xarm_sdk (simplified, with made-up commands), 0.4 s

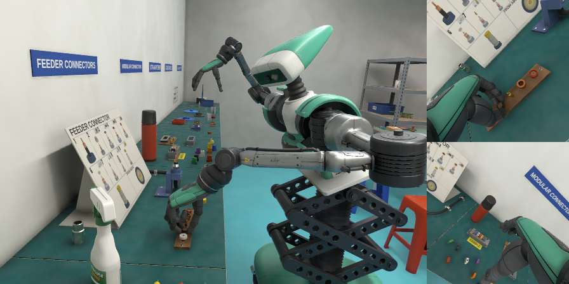R 465 -305 988, 0 0 -100, 100 0 0, 96, tips 15 -12 123, 21 106 124, 4 106 125, -13 107 122, -28 104 102. L 533 369 686, -1 1 -100, -97 26 1, 12, tips 15 -34 125, 24 -60 126, 6 -61 125, -10 -40 65, -21 -39 58. Camera 519 1041 1075, -7 -97 -24, -100 6 5
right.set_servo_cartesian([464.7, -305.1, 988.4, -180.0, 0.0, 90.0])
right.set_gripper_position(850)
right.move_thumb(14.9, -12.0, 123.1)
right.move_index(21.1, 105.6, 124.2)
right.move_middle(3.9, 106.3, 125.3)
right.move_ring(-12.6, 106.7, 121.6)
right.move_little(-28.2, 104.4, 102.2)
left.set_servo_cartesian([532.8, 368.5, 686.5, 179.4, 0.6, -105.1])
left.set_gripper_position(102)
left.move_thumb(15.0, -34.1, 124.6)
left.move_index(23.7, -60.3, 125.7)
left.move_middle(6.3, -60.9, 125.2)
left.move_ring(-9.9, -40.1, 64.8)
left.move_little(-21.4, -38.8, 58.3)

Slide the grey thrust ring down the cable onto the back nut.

right.set_servo_cartesian([465.0, -305.0, 988.4, -180.0, 0.0, 90.0])
left.set_servo_cartesian([534.1, 364.9, 704.9, 179.3, 0.6, -105.1])
left.set_gripper_position(0)
left.move_thumb(15.8, -41.9, 122.6)
left.move_index(22.9, -56.9, 124.8)
left.move_middle(6.3, -57.5, 124.4)
left.move_ring(-9.9, -40.1, 60.5)
left.move_little(-20.8, -39.8, 54.5)
